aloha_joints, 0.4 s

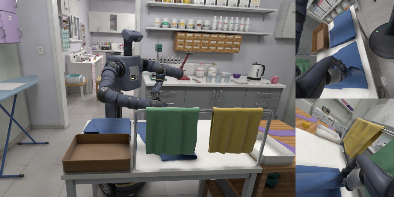R joints 62 54 -64 72 73 -34 7, 708 -369 111, 25 12 -96, 95 15 27, 0, tips 16 31 124, 22 46 124, 6 45 125, -12 47 122, -28 49 109. L joints 82 9 -78 105 79 -84 -23, 407 -82 183, 34 26 -90, 34 86 37, 0, tips 16 -55 121, 21 -69 126, 4 -70 125, -13 -65 121, -28 -66 109. Torso joints 680. Base. Camera 1009 -1235 614, -49 81 -31, 85 53 4
[1.424, 0.151, -1.361, 1.836, 1.382, -1.474, -0.402, 0.00, 0.016, -0.055, 0.121, 0.021, -0.069, 0.126, 0.004, -0.070, 0.125, -0.013, -0.065, 0.121, -0.028, -0.066, 0.109, 1.081, 0.943, -1.122, 1.252, 1.273, -0.602, 0.117, 0.00, 0.016, 0.031, 0.124, 0.022, 0.046, 0.124, 0.006, 0.045, 0.125, -0.012, 0.047, 0.122, -0.028, 0.049, 0.109, 0.680, 0.000, 0.000, 0.000]

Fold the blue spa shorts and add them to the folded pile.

[1.383, 0.083, -1.443, 1.854, 1.274, -1.451, -0.315, 0.00, 0.019, -0.075, 0.110, 0.021, -0.052, 0.121, 0.004, -0.062, 0.122, -0.012, -0.066, 0.122, -0.028, -0.066, 0.109, 1.018, 0.982, -1.109, 1.268, 1.314, -0.527, 0.073, 0.00, 0.019, 0.061, 0.112, 0.019, 0.032, 0.117, 0.005, 0.039, 0.121, -0.012, 0.047, 0.122, -0.028, 0.050, 0.109, 0.680, 0.000, 0.000, 0.000]
